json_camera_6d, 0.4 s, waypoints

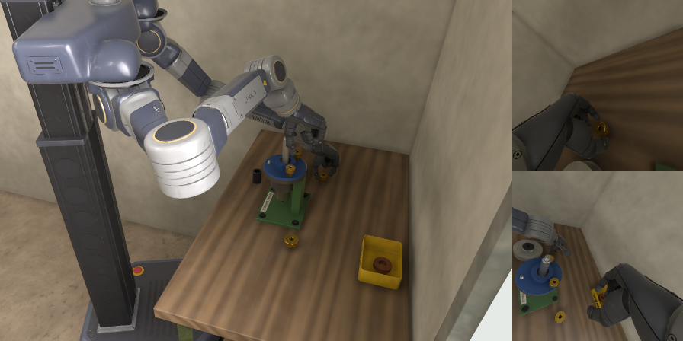R 109 -54 964, -3 81 58, 91 -22 36, 17, tips 14 24 125, 15 70 126, 7 43 74, -10 41 66, -22 40 60. L 229 13 1351, -2 81 58, -94 19 -29, 21, tips 15 -22 124, 15 -72 126, 6 -44 74, -10 -40 66, -22 -39 60. Base. Camera 821, 2 -81 -58
{"right": {"position": [0.109, -0.054, 0.964], "rotation": [-0.421, -0.536, 0.732, 0.907, -0.225, 0.357], "gripper": 0.017, "thumb": [0.014, 0.024, 0.125], "index": [0.015, 0.070, 0.126], "middle": [0.007, 0.043, 0.074], "ring": [-0.010, 0.041, 0.066], "little": [-0.022, 0.040, 0.060]}, "left": {"position": [0.229, 0.013, 1.351], "rotation": [0.350, 0.551, -0.757, -0.937, 0.192, -0.294], "gripper": 0.021, "thumb": [0.015, -0.022, 0.124], "index": [0.015, -0.072, 0.126], "middle": [0.006, -0.044, 0.074], "ring": [-0.010, -0.040, 0.066], "little": [-0.022, -0.039, 0.060]}, "base": [0.000, 0.000, 0.000]}

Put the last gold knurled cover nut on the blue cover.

{"right": {"position": [0.109, -0.054, 0.964], "rotation": [-0.421, -0.535, 0.733, 0.907, -0.225, 0.357], "gripper": 0.017, "thumb": [0.014, 0.024, 0.124], "index": [0.016, 0.069, 0.126], "middle": [0.007, 0.044, 0.073], "ring": [-0.010, 0.041, 0.066], "little": [-0.021, 0.040, 0.060]}, "left": {"position": [0.229, 0.013, 1.351], "rotation": [0.350, 0.551, -0.758, -0.937, 0.192, -0.293], "gripper": 0.013, "thumb": [0.015, -0.027, 0.124], "index": [0.015, -0.065, 0.126], "middle": [0.007, -0.043, 0.074], "ring": [-0.010, -0.040, 0.066], "little": [-0.021, -0.039, 0.060]}, "base": [0.000, 0.000, 0.000]}
